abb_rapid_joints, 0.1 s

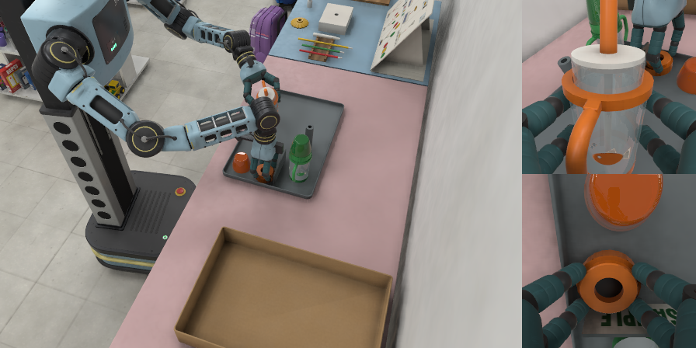R joints 52 20 -44 64 -136 97 127, 575 -196 33, 0 0 -100, 19 98 0, 38, tips 19 -27 131, 19 27 131, -19 26 132, -19 -26 132. L joints 22 24 -35 103 -130 45 -124, 553 1 122, 55 -71 -45, -84 -49 -25, 51, tips 19 33 131, 19 -35 131, -19 -33 131, -19 32 131. Torso joints 718. Base. Camera 707 -1052 1060, -11 63 -77, 99 15 -1
T_ROB_R: MoveAbsJ [51.6,19.8,-43.7,63.8,-135.9,97.0,127.0], vmax, fine, tool0;
T_ROB_R: g_MoveTo 38.0;
T_ROB_R: Set_thumb [18.6,-26.9,131.2];
T_ROB_R: Set_index [18.6,27.3,131.2];
T_ROB_R: Set_middle [-18.6,25.9,131.6];
T_ROB_R: Set_ring [-18.6,-26.3,131.5];
T_ROB_L: MoveAbsJ [22.4,24.0,-35.1,103.3,-130.2,45.2,-124.3], vmax, fine, tool0;
T_ROB_L: g_MoveTo 51.0;
T_ROB_L: Set_thumb [18.6,32.6,130.6];
T_ROB_L: Set_index [18.6,-34.6,131.0];
T_ROB_L: Set_middle [-18.6,-33.5,130.9];
T_ROB_L: Set_ring [-18.6,32.4,130.9];
Set_torso [718.2];
Set_base [0.0,0.0,0.0];

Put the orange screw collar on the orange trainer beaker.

T_ROB_R: MoveAbsJ [51.8,18.6,-44.1,63.6,-136.2,97.0,128.0], vmax, fine, tool0;
T_ROB_R: g_MoveTo 20.0;
T_ROB_R: Set_thumb [18.6,-18.0,128.7];
T_ROB_R: Set_index [18.6,14.4,127.7];
T_ROB_R: Set_middle [-18.6,12.8,127.1];
T_ROB_R: Set_ring [-18.6,-11.7,127.0];
T_ROB_L: g_MoveTo 36.4;
T_ROB_L: Set_thumb [18.6,3.4,122.5];
T_ROB_L: Set_index [18.6,11.9,110.1];
T_ROB_L: Set_middle [-18.6,12.3,109.0];
T_ROB_L: Set_ring [-18.6,-11.6,111.2];
Set_base [0.1,-0.2,0.0];
